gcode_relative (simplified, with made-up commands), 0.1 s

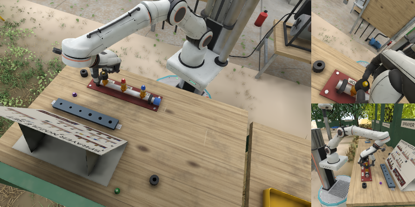R 609 -178 87, 0 -1 -100, -96 -27 0, 18, tips 24 38 155, 26 91 157, 9 64 89, -14 61 79, -31 60 72. Camera 946 340 767, -47 -29 -83, -64 76 9

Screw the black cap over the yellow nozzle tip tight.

G91 G1 X-0.3 Y-0.7 Z0.2 A0.1 B-0.2 C8.3 S20.7
M100 (thumb) 0.0 -1.0 0.4
